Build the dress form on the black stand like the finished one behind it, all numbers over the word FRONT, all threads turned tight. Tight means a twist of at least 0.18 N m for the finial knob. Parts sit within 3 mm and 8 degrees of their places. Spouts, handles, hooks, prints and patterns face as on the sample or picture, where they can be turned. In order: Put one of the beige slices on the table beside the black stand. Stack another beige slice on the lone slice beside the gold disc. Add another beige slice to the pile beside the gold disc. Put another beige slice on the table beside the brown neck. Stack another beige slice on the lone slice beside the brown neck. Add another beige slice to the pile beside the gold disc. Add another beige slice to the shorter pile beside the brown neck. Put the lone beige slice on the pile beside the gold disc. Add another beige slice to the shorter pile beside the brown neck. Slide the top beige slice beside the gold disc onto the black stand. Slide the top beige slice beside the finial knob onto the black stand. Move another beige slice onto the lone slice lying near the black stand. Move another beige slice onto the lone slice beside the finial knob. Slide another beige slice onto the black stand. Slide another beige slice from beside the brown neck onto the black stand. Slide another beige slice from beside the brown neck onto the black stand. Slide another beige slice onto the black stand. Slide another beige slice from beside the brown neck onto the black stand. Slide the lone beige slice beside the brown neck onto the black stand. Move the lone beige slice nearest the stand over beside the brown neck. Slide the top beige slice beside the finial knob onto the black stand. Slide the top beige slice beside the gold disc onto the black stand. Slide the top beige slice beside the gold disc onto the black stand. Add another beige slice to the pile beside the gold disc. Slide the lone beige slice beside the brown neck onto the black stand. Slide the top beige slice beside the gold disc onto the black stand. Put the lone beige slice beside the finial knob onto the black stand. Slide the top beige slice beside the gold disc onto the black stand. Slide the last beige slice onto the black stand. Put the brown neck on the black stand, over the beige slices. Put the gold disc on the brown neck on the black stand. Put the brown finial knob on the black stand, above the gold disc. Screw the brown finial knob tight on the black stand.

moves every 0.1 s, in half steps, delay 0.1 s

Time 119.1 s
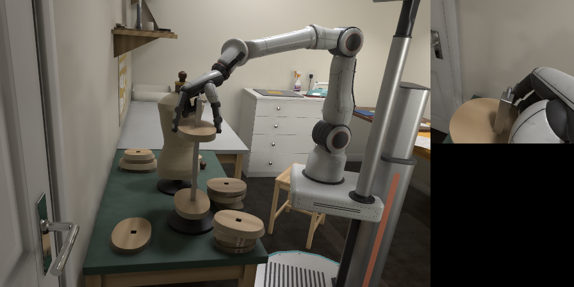C518 R492570488507591459402500482078t522499678i521633680m509564589r486561580l469559572e618495551

R501606503
R501608503
R501606503
R501606503
R501604503t501542499i502464501
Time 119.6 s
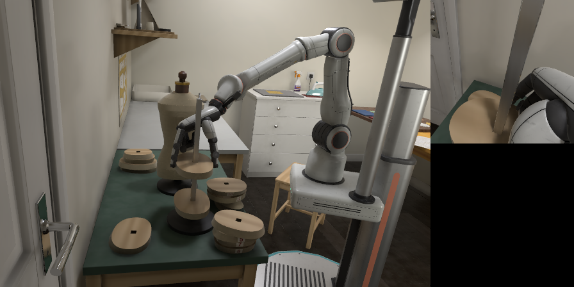C518 R492597488507591459402499482078t522499678i521633680m509564589r486561580l469559572e610496548

R501600503
R501584503
R501566503
R501544503
R501526503
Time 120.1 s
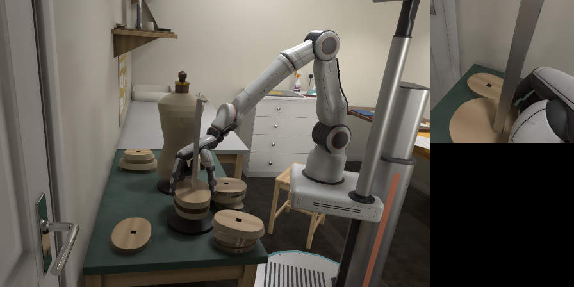C518 R492623488507591459402499482078t522499678i521633680m509564589r486561580l469559572e596499545

R502512501
R500506500
hold
hold
R502498501
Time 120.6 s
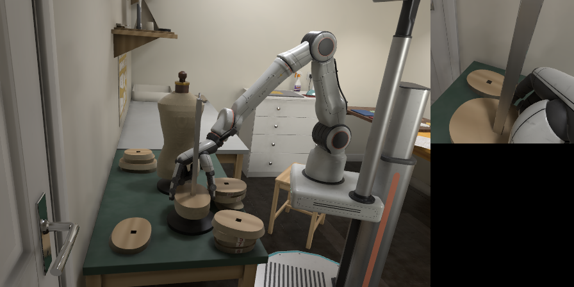C518 R492626488507591458402499482078t522499678i521633680m509564589r486561580l469559572e593500544

hold
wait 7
R501500503498500499500t500521501i501482502
Rt500499500i500499500
R499500502497500501500i500501500
R500498500496500500500t500499500r501500500l499500500
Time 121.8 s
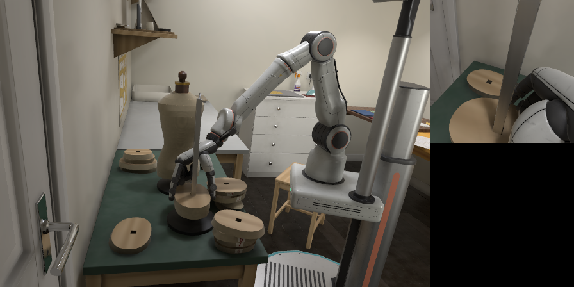C518 R492626488507590458402499483081t522497677i521634680m509564589r486561580l469559572e593500544

R502498501
R501492503496500500500
R501472509r499500500l501500500
R506452519500498500500t500502501l501500500
R522450543502486505500
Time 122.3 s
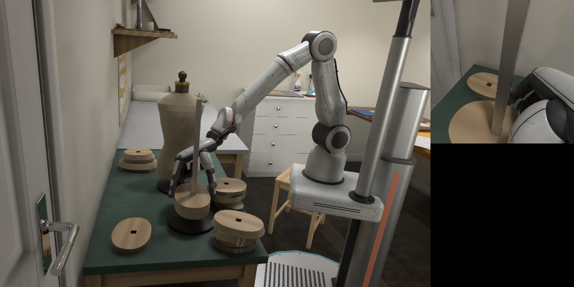C518 R492623489507589455402499482082t522496677i521635680m509564589r486561580l468559572e594500545

R539466568505474508500t500497500i500502500m500499505r500498503l501499502
R549484580507468509500t500495499i500504499m500498510r500499505l501497507
R553496580509466510500t500495499i500505499m500497511r500498505l501498505
R557502581509464510500i500505499m500500509r500498510l501497505
R557504581509464510500t500498499m500500506l501499506
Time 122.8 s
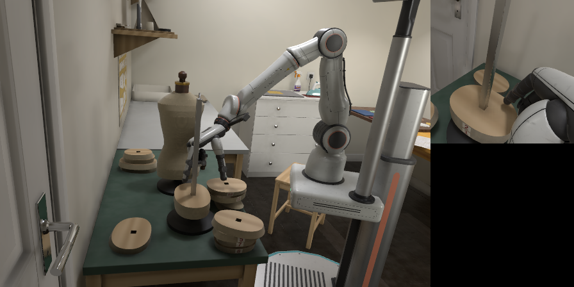C518 R503617508508592463409491459086t522493677i521640679m509561600r486559585l469557578e605497551

R557506581510464508500r500499507
R556508583510464508500t500499500m500500502
R549510585508464507500l500500502
R542512586508464507500
R528512592509462505500m500500501
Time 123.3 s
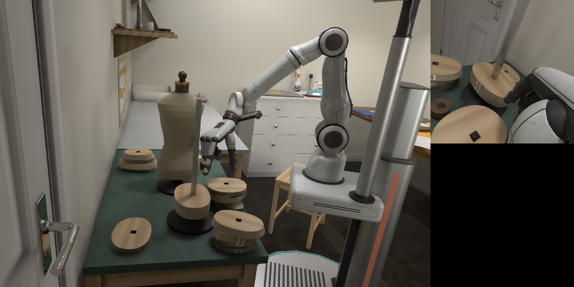C518 R517618530508596473428487432089t521491677i521640679m509562605r486557594l469555584e609496555

R514512599509462505500i500502499
R501512605507464503500
R492512606507464503500
R485512608507462503500
R482512600506464502500
